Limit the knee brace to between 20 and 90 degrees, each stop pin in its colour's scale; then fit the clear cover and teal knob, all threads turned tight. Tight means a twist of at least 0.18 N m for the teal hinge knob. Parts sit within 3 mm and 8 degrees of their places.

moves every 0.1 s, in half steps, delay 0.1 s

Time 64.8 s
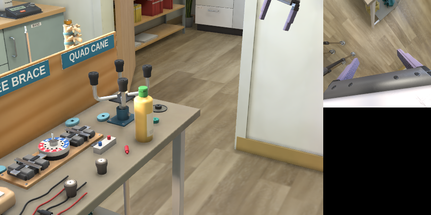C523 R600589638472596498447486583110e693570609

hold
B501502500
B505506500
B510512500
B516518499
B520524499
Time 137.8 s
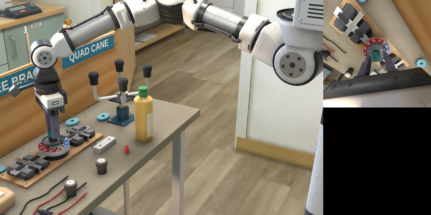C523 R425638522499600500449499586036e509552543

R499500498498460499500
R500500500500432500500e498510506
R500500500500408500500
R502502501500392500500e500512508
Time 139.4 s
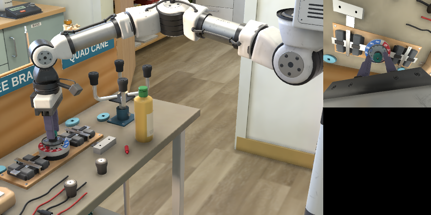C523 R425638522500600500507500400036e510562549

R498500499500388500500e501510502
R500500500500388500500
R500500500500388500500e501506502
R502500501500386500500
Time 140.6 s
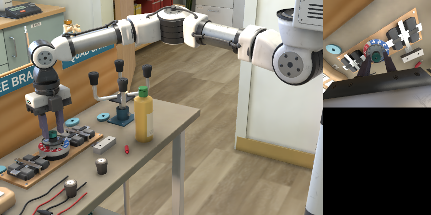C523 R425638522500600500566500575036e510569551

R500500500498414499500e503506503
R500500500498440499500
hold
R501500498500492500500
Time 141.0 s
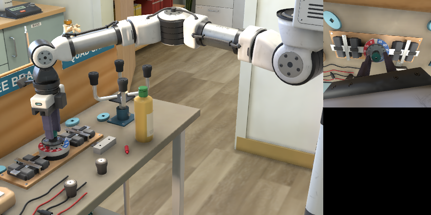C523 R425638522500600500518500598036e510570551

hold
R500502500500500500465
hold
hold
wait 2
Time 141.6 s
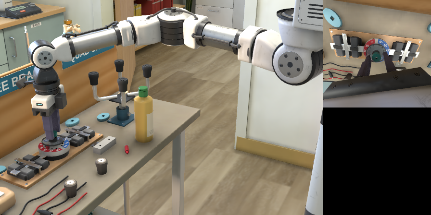C523 R425638522500600500517500598036e510570551

hold
hold
hold
R499498502502514501500
R499498502502538501500
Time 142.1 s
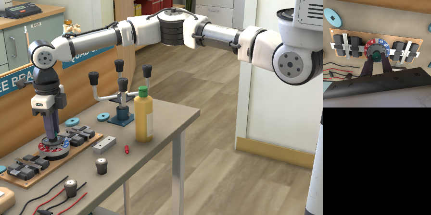C523 R425638522500600500517500598023e510570551

R499498502502564501500e499492498
R499498504502588501500
R499498504502602501500e499488498
R501498504502606501500
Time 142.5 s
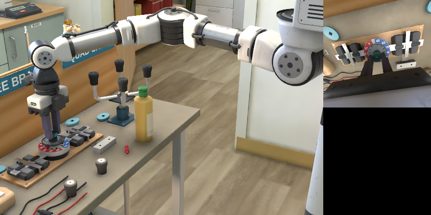C523 R425638522500600499554501584023e510569551

R501498504502606499500e497486495
R501498504502608499500
R501498504502610499500
R503498505502612499500e499488498
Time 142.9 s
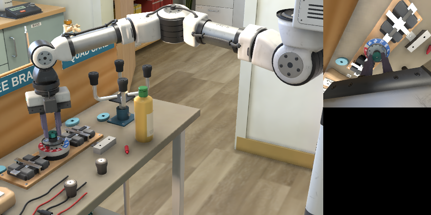C523 R425638521500600499596501528023e510568551

R502498507502612499500
R504498507502612499500e501484498
R504498507502614499500
R505498505503616497500e498486493
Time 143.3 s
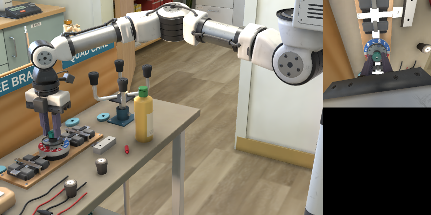C523 R424638522499600499591501458025e510566550

R503498503501614496500
R504498501501614498500e497488495
R501500502500602500500
R499500502501586498500e500488494
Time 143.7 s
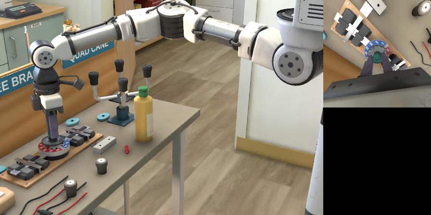C523 R425638522500600500537500407025e510564550

R499500502501562498500
hold
hold
hold
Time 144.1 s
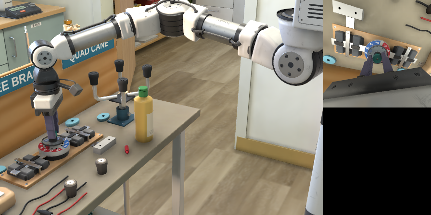C523 R425638522501600500496500400025e510562549

R497500503501504502523
hold
hold
R497500503500502500500
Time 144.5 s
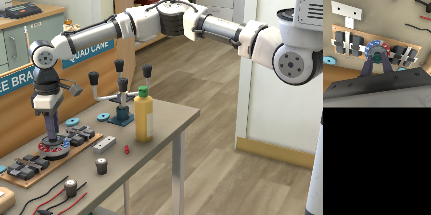C523 R425638522500600500495500400025e510562549

hold
R501500498
hold
hold
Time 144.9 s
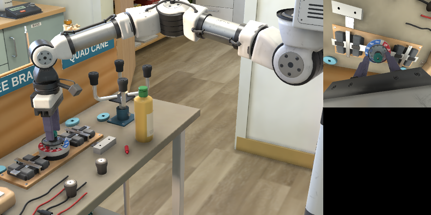C523 R425638522500600500494500400048e510563549

hold
hold
hold
R499502498
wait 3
R500486500
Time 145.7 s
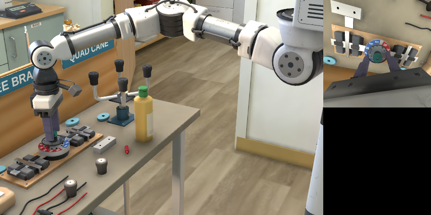C523 R425639522500600500494500400048e510563549

R502468501
R504444499503500505500e516462509
R511428497503500511500e526444518
R518414495506500523500e545426531
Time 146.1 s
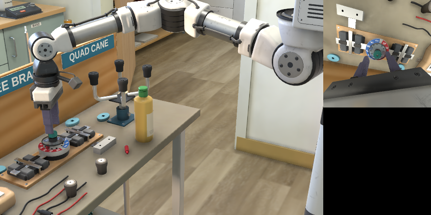C523 R425631522498600501494501400048e511559550

R527412493508500529500e560432544
R527420493508500529500e559458548
R524432494506500524500e550488545
R516450496505500518500e536502535
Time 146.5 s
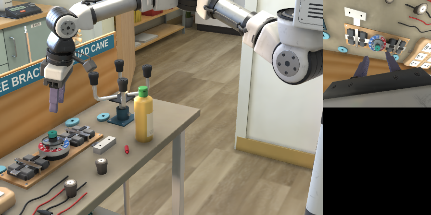C523 R430614520479598506493505400048e521547557

R511468497503500513500e521502521
R505484497e510500509
Re503500503
R498500499500500500500
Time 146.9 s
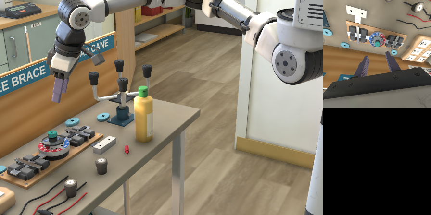C523 R433608520471596508493506400048e527547562

hold
hold
hold
hold
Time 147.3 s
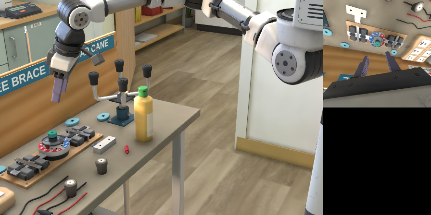C523 R432608520471596508493506400048e526547562

hold
hold
hold
hold
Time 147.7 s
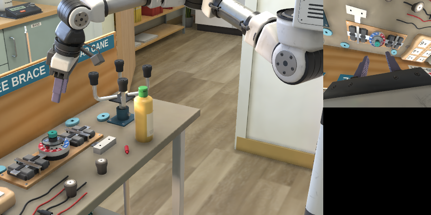C523 R432608520471596508493506400048e526547562

done
